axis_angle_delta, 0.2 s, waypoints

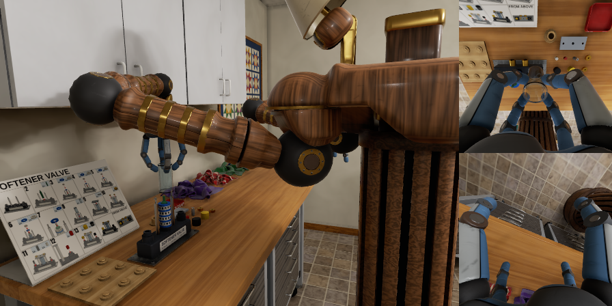R 248 -723 1132, 0 0 -100, 25 97 0, 195, tips 0 -110 179, 109 0 179, 0 109 179, -109 0 179. L 628 73 1202, 1 0 -100, 77 -63 1, 44, tips 0 31 178, 32 0 177, 0 -32 178, -32 0 178. Base. Camera -104 876 1411, 50 -85 -15, -87 -50 -3

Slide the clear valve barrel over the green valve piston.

right position: 0.0 0.0 0.0
left position: -2.2 3.0 3.5; rotation: 0.27 0.96 0.08 0.6; gripper: 2.9; thumb: 0.0 -2.1 -1.1; index: -2.9 0.0 -1.6; middle: -0.1 3.1 -1.8; ring: 3.0 -0.1 -1.6
base: 0.0 0.0 0.0
